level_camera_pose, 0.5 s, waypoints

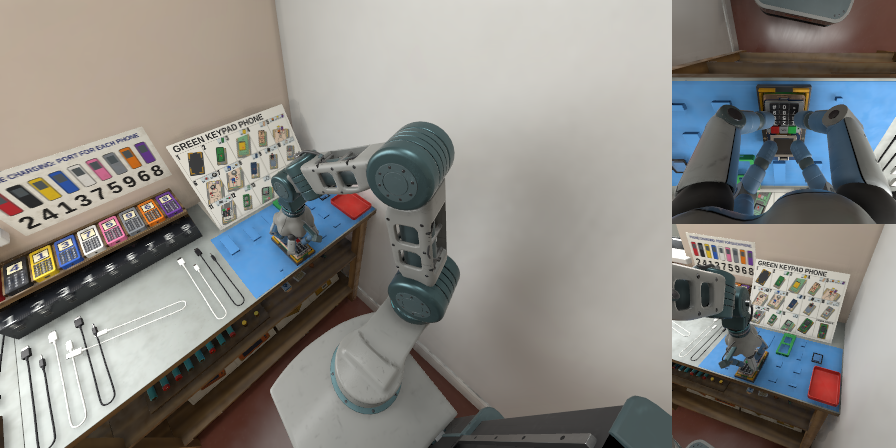R -129 613 466, -12 98 13, -99 -12 1, 37, tips 0 -30 158, 31 0 158, 0 26 156, -26 0 156. Base. Camera 667, 0 76 65, 100 0 0
R468653367488598513401488501037t500500500i500500500m500500500r500500500 B500500500

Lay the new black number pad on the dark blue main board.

R468653366488598512401488501046t500497499i502500499m500507501r493500501
